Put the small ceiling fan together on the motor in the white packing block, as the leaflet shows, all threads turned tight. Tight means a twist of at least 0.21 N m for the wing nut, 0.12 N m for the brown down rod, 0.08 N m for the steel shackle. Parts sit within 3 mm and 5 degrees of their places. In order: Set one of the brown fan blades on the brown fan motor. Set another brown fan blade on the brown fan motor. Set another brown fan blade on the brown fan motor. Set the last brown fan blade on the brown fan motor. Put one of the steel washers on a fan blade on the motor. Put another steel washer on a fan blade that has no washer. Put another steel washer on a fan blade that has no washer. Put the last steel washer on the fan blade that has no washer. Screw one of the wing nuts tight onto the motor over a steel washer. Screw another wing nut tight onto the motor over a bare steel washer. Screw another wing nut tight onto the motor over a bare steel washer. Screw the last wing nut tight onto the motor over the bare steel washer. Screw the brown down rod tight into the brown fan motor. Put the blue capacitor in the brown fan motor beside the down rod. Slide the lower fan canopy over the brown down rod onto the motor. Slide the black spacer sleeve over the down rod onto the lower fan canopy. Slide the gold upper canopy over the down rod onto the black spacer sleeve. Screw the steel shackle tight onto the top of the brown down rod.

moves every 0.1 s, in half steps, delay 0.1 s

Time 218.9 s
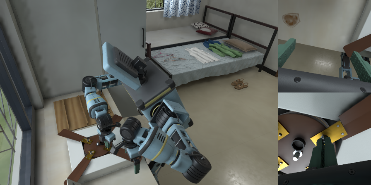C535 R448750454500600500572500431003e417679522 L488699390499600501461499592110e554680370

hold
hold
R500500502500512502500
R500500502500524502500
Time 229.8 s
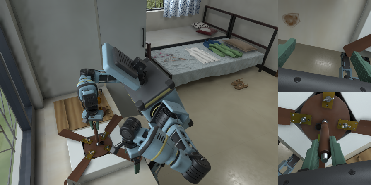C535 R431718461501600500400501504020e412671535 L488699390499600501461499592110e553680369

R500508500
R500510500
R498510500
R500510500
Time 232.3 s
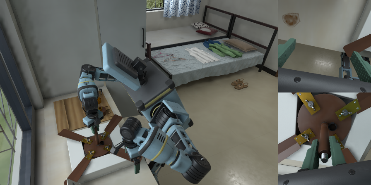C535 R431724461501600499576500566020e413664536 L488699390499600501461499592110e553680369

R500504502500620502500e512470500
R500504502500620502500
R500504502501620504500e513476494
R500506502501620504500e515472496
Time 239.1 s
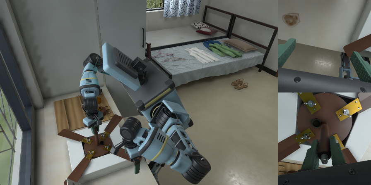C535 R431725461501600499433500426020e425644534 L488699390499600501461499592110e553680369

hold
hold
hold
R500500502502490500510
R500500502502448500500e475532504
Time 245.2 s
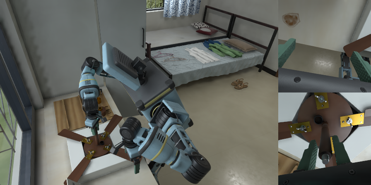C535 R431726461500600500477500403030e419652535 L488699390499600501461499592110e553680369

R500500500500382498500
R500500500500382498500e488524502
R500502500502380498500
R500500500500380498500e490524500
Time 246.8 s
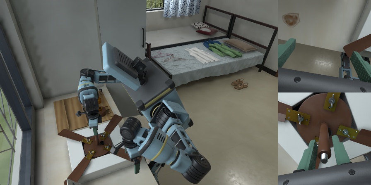C535 R431725461500600499477501597030e411672536 L488699390499600501461499592110e553680369

R500500500502386498500e498512500
R502500498500386498500
R500500500500386500500e498512500
R500502500500408500500
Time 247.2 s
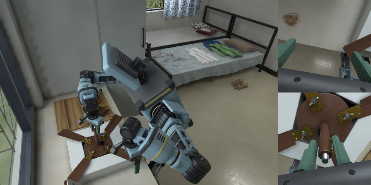C535 R431725461500600500411501545030e411675535 L488699390499600501461499592110e553680369

R500500500500452500500
hold
hold
R500500500500548500478e502488500
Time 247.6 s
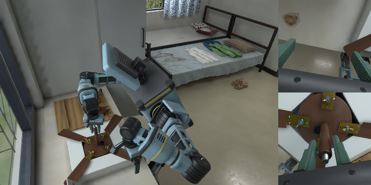C535 R431725461500600499400500504030e410677535 L488699390499600501461499592110e553680369

R500500500500596500500
R500500500500612502500
R500502500500614502500e502486500
R500502500500616502500
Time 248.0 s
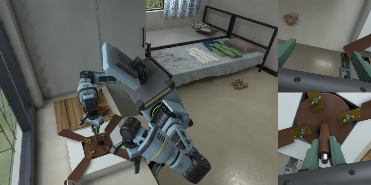C535 R431726461501600500418501557020e411675535 L488699390499600501461499592110e553680369

R500502500499618504500e504482501
R500502500499618504500
R500502500499618504500e507478497
R500502500502620502500
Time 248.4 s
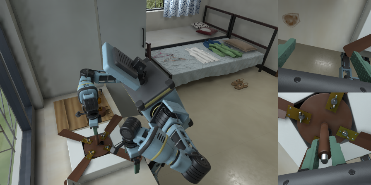C535 R431726461501600499492501600020e411672536 L488699390499600501461499592110e553680369

R500502500502620502500
R500502502502618502500e506480499
R500502502502618502500
R500502500502620502500e508476499
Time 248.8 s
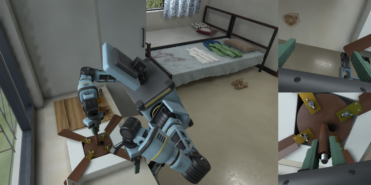C535 R431726461501600499573500568020e412668536 L488699390499600501461499592110e553680369

R500502500502618502500
R500502502501618504500
R500502502501620504500e510474498
R500502502501620504500
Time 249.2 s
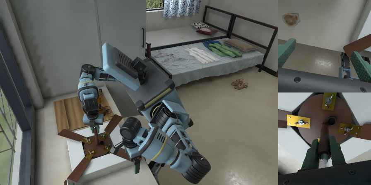C535 R431726461501600500599499486020e413664536 L488699390499600501461499592110e553680369

R500502502501618504500e512472498
R498502502501620504500
R498502502501620504500e517468495
R498502502501620504500
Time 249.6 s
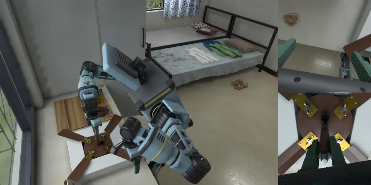C535 R431726461502600500550499414020e416659536 L488699390499600501461499592110e553680369

R498502502501620504500e521464493
R498502502503620505500
R498502502503616505500
R497502504502578502500
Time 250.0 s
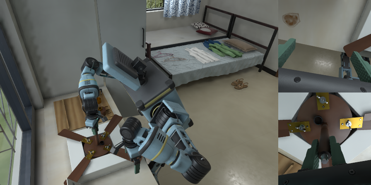C535 R431726461501600499463499407020e419651535 L488699390499600501461499592110e553680369

R500502502502528502510
R500502502502466500500e499506494
R500502502502414500500
R500498500502390498500e484528502
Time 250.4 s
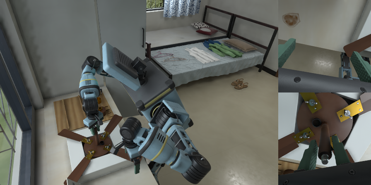C535 R431726461500600500443500418030e421650535 L488699390499600501461499592110e553680369

R500500500502386498500
R500500498500386498500e486526502
R500500498500384498500
R500500500500386500500
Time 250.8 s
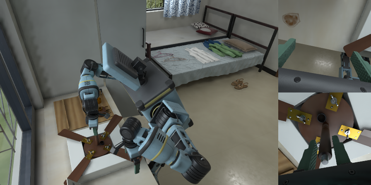C535 R431726461500600500523500403030e417656535 L488699390499600501461499592110e553680369

R500500500502384498500e490524500
R500500500502384498500
R500500500500384498500e492520501
R500500500500386498500
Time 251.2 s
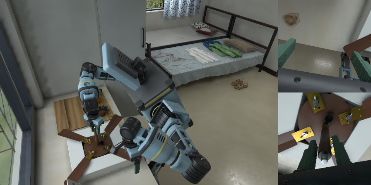C535 R431726461500600500589500455030e414662535 L488699390499600501461499592110e553680369

R500500500500386500500
R500500500502386500500e494520499
R500500498502386498500
R500500498502384498500e496514501
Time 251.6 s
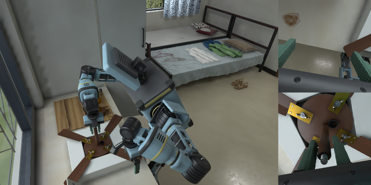C535 R431726461500600500592500539030e413667536 L488699390499600501461499592110e553680369

R500500500500384498500
R502500500500384498500e496514501
R502500500500384498500
R500500500500386500500
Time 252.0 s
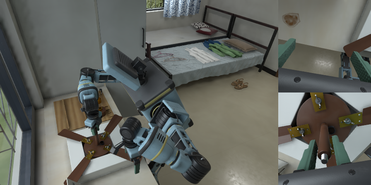C535 R431726461500600500529500596030e412670536 L488699390499600501461499592110e553680369

R500500500502386500500e498512498
R500502500502384498500
R500500500500388498500e498510498
R500500500500424500500
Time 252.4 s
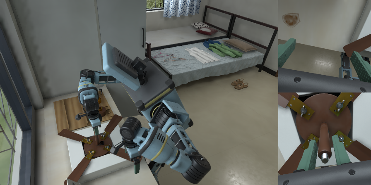C535 R431726461500600500446500584030e411674535 L488699390499600501461499592110e553680369

R500500500500472500479
R500500498500532500500
R500500500500582500500
R500500500498606502500e502484500
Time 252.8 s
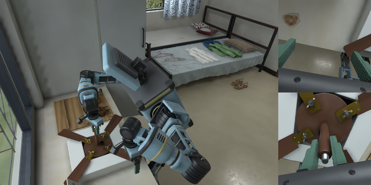C535 R431726461500600500428500569021e411675535 L488699390499600501461499592110e553681369

R500500500500610502500
R500500500500610502500
R500500500502610502500e506478499
R500500500502610502500
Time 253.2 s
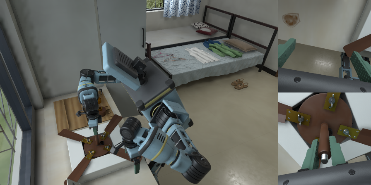C535 R431726461500600499501501600020e411672536 L488699390499600501461499592110e553680369

R500500500502612502500
R500500502502612502500e506480499
R500500502502610502500
R500502502502610502500
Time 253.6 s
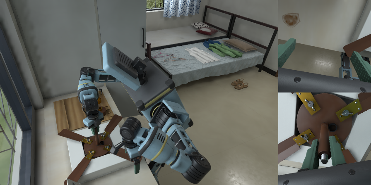C535 R431726461501600499575500566020e412668536 L488699390499600501461499592110e553680369

R500502502502610502500e509478497
R500502502501610504500
R500502502501610504500
R500502502499610504500e510474498
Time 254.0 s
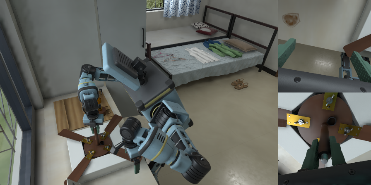C535 R431726461501600500599499490020e413664536 L488699390499600501461499592110e553680369

R500502502499610504500
R500502502501610504500
R500502502501610504500e513474496
R500502502501596504500
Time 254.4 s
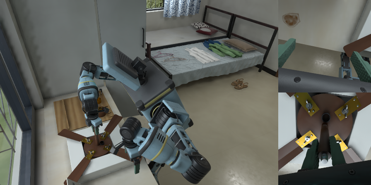C535 R431726461501600500559499419020e415660536 L488699390499600501461499592110e553680369

R500502502501576504500
R500502502501546504500
R500502502504518503500
hold
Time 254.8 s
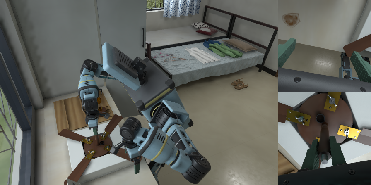C535 R431726461501600499508499400021e417656536 L488699390499600501461499592110e553680369

hold
R498502502502502500521
hold
hold
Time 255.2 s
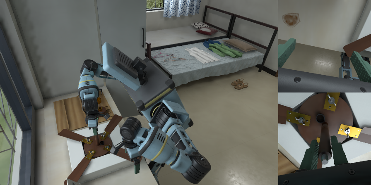C535 R431726461501600499506499400032e417656536 L488699390499600501461499592110e553680369

R500498500502500502500
R500492500
R502480500e508484501
R500458502500498500500e510478503
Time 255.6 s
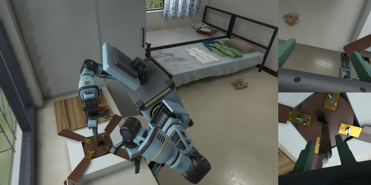C535 R431725461500600500506500400041e417656535 L488699390499600501461499592110e553680369

R497428506500498498500e510470514
R489416519501494496500e506468529
R477430543501484492500
R465460569502474486500
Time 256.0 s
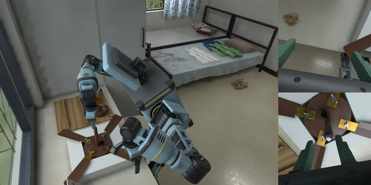C535 R429710464502600500510500400041e419650539 L488699390499600501461499592110e553680369

R455496592505466483500
R452524602507462483500e465536586
R454542604507462483500e471538585
R458548605509464483497
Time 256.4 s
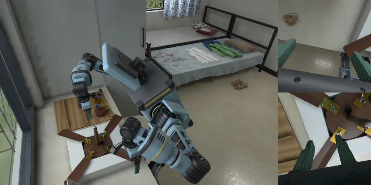C535 R420711485513599505535500406041e412654556 L488699391499600501461499592110e553680369

R461550607511462483500
R465550610511462483500
R469550611512462486500e495536572
R474550613512462486500e500532565
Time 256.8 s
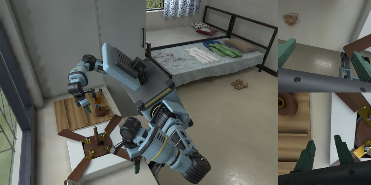C535 R411722509522596517560500420038e407664574 L488699390499600501461499592110e553680369

R480548614514462486500e504530565
R484550615514462488500
R490550616516462490500
R494548616516462490500
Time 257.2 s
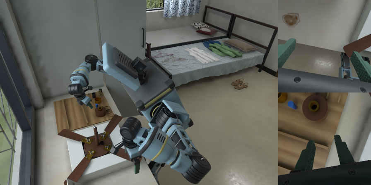C535 R407733534523592533580501441038e408671589 L488699390499600501461499592110e553680369

R498548617516462490500e522524568
R502550618517462493500e525522562
R505552614517464495500e527524563
R506554606517466496500
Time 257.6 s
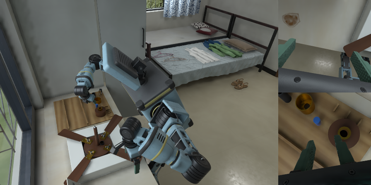C535 R407744560517585550594501466038e413678604 L488699390499600501461499592110e553680369

R506556592515470496500
R505552572510476498500
R504538543506486499500
R503522521504494501500
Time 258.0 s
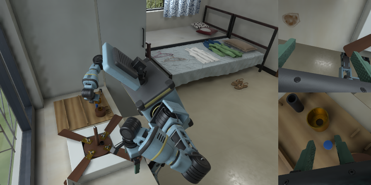C535 R409756579507580560599501486038e419684615 L488699391499600501461499592110e553680369

R501510506502498500500
hold
hold
R500504498500500500496
R501510496500500500493
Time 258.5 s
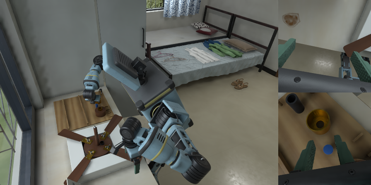C535 R409758580506579561599501488038e420685616 L488699390499600501461499592110e553680369

R501522494500502498500
R501530494
R501530496
R500524500
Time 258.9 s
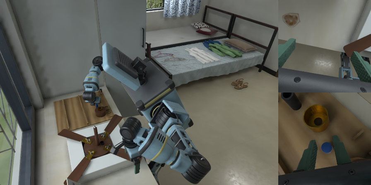C535 R409762579508579561599500487031e418687614 L488699390499600501461499592110e553680369

R500514500
R500508500
hold
hold
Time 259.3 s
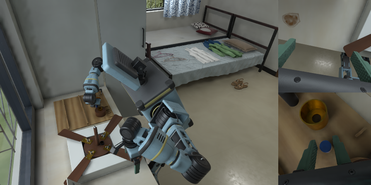C535 R409766579508579561599500487031e417689613 L488699390499600501461499592110e553680369

R500500500500500500477
hold
hold
hold
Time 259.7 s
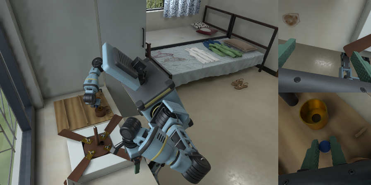C535 R409766579508579561599500487021e417689613 L488699390499600501461499592110e553680369

hold
hold
R503484494500496500500e498486498
R504464488500492500500
R509440471500484498500
